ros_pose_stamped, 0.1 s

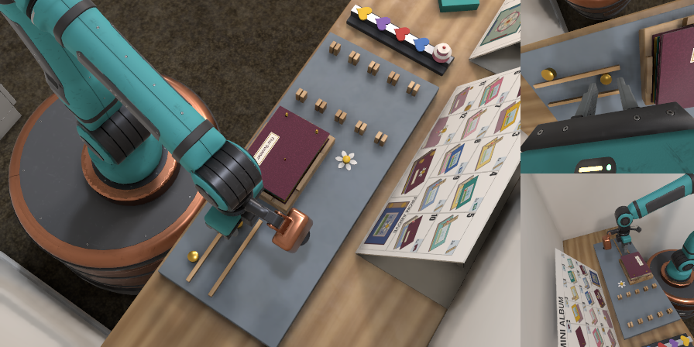R 432 -247 60, 0 0 -100, 41 91 0, 36. Base. Camera 584 -568 1140, -11 36 -93, 98 17 -5
pose: {position: {x: 0.4316, y: -0.2470, z: 0.0596}, orientation: {x: -0.209, y: -0.978, z: 0.000, w: 0.001}}
gripper: {position: 0.0358}
base: {forward: 0.0000, left: 0.0000, turn_left: 0.000}

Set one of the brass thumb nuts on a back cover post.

pose: {position: {x: 0.4312, y: -0.2473, z: 0.0431}, orientation: {x: -0.209, y: -0.978, z: 0.000, w: 0.000}}
base: {forward: 0.0000, left: -0.0001, turn_left: 0.000}
